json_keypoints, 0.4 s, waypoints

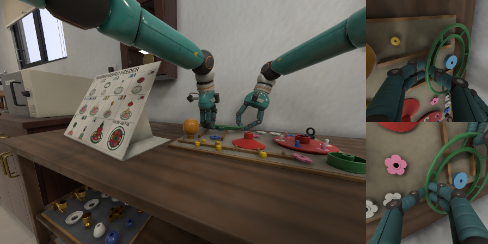R 686 -294 38, 10 33 -94, 59 74 32, 3, tips 0 -11 145, 12 9 147, -12 9 147. L 668 -146 49, 35 -26 -90, 69 -58 44, 3, tips 0 11 145, 12 -9 146, -12 -9 146. Base. Head -3 10. Camera 186 -5 145, 98 -5 -17, -5 -100 0
{"right": {"points": [673.8, -332.8, 150.9, 679.2, -302.4, 34.3, 693.0, -285.0, 41.9], "thumb": [0.0, -11.2, 145.3], "index": [11.5, 9.3, 146.6], "middle": [-11.5, 9.3, 146.5]}, "left": {"points": [626.5, -114.7, 157.3, 676.2, -152.7, 54.3, 660.6, -139.6, 44.5], "thumb": [0.0, 10.6, 145.1], "index": [11.5, -9.1, 146.3], "middle": [-11.5, -8.9, 146.1]}, "base": [0.0, 0.0, 0.000], "head": [-0.052, 0.172]}

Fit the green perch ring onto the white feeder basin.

{"right": {"points": [663.4, -325.9, 199.0, 679.4, -299.4, 82.6, 690.5, -284.1, 89.3], "thumb": [0.0, -0.6, 140.5], "index": [11.5, 1.2, 143.0], "middle": [-11.5, 1.1, 142.9]}, "left": {"points": [614.4, -107.0, 191.9, 672.1, -148.7, 94.8, 659.1, -137.7, 84.4], "thumb": [0.0, 1.0, 140.9], "index": [11.5, -2.1, 143.4], "middle": [-11.5, -2.1, 143.4]}, "base": [-0.1, 0.0, 0.000]}
